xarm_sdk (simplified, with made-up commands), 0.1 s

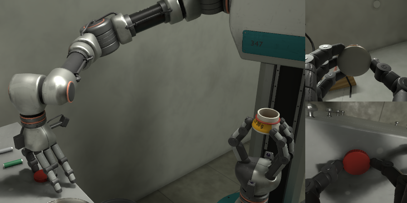R 645 -485 17, 0 -1 -100, 13 99 -1, 41, tips 0 -30 145, 23 92 138, 0 29 146, -23 92 138. L 540 35 237, 0 0 100, 0 -100 0, 45, tips 0 30 144, 23 -26 146, 0 -33 147, -23 -22 145. Base. Camera 1161 134 579, -79 -44 -43, -48 88 -1
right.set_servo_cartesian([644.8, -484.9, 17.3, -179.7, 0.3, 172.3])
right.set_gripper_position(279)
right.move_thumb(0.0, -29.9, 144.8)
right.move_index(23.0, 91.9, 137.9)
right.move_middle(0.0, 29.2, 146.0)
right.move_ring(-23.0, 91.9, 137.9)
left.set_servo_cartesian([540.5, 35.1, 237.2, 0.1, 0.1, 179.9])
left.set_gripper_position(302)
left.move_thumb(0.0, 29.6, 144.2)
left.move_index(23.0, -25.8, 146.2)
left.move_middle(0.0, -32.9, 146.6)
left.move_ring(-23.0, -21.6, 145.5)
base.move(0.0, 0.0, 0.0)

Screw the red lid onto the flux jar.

right.set_servo_cartesian([644.8, -484.9, 18.3, -179.7, 0.3, 172.3])
right.set_gripper_position(181)
right.move_thumb(0.0, -25.6, 144.0)
right.move_index(23.0, 88.7, 139.5)
right.move_middle(0.0, 20.7, 144.2)
right.move_ring(-23.0, 88.7, 139.5)
left.set_servo_cartesian([540.6, 35.2, 237.4, 0.1, 0.1, 179.9])
left.set_gripper_position(201)
left.move_thumb(0.0, -0.9, 132.4)
left.move_index(23.0, -8.5, 141.2)
left.move_middle(0.0, -6.1, 138.8)
left.move_ring(-23.0, -10.5, 142.3)
